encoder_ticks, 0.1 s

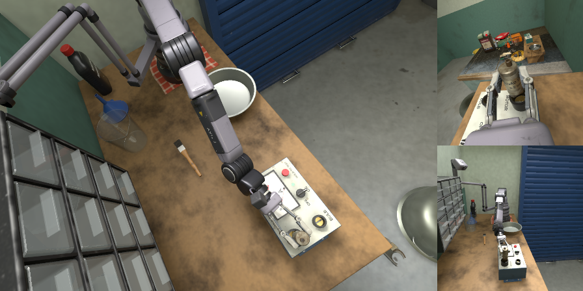R joints 51 82 47 -31 -32 -156, 534 -578 168, 80 -57 -18, -58 -82 -1, 29. Camera 452 -599 707, -25 33 -91, 95 25 -17
2630,2986,2579,1699,1685,274,29

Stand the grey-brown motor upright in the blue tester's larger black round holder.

2631,2987,2579,1696,1683,277,17
